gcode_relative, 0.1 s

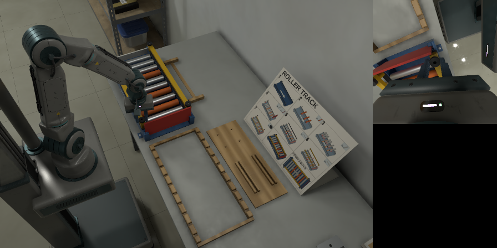R 363 62 909, 0 0 -100, -97 26 0, 27. Base. Camera 187 -786 1967, 25 56 -79, 91 -41 0

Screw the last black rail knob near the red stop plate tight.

G91 G1 X0.0 Y0.0 Z0.0 A0.0 B0.0 C7.6 S41.8
